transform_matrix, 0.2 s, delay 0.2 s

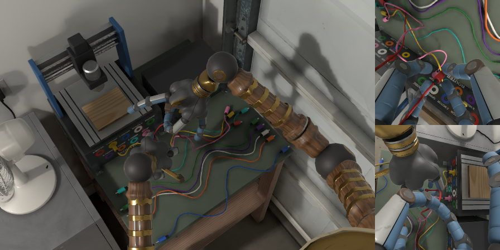R 775 -148 1123, 24 53 -81, 80 -58 -15, 0, tips 0 -7 166, 116 0 177, 0 7 165, -116 0 177. L 781 -108 960, 40 -40 -82, -79 29 -53, 34, tips 0 26 179, 27 0 179, 0 -28 179, -26 0 179. Base. Camera 156 168 2301, 42 -27 -87, -58 -82 -3
right matrix: 0.552 0.799 0.237 0.775 0.614 -0.582 0.533 -0.148 0.564 -0.149 -0.812 1.123; gripper: 0.000; thumb: 0.000 -0.007 0.166; index: 0.116 0.000 0.177; middle: 0.000 0.007 0.165; ring: -0.116 0.000 0.177
left matrix: -0.456 -0.795 0.401 0.781 -0.866 0.293 -0.405 -0.108 0.204 -0.531 -0.822 0.960; gripper: 0.034; thumb: 0.000 0.026 0.179; index: 0.027 0.000 0.179; middle: 0.000 -0.028 0.179; ring: -0.026 0.000 0.179
base: 0.000 0.000 0.000

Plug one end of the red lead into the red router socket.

right matrix: 0.552 0.799 0.237 0.775 0.614 -0.582 0.533 -0.147 0.564 -0.149 -0.812 1.123; thumb: 0.000 0.004 0.156; middle: 0.000 -0.008 0.154
left matrix: -0.456 -0.794 0.402 0.781 -0.866 0.291 -0.407 -0.107 0.206 -0.533 -0.820 0.961; gripper: 0.018; thumb: 0.000 0.017 0.179; index: 0.019 0.000 0.179; middle: 0.000 -0.020 0.179; ring: -0.016 0.000 0.178
